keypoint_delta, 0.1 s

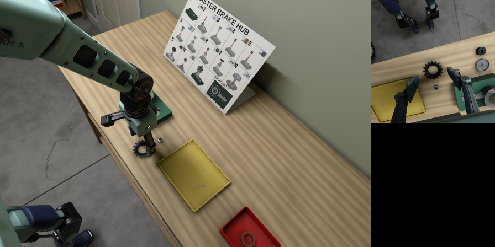R -86 661 350, -1 100 0, -63 -1 78, 85. Base. Camera 1573, 7 84 54, 100 -8 0

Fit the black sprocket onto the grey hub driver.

R499522500500499499503500501
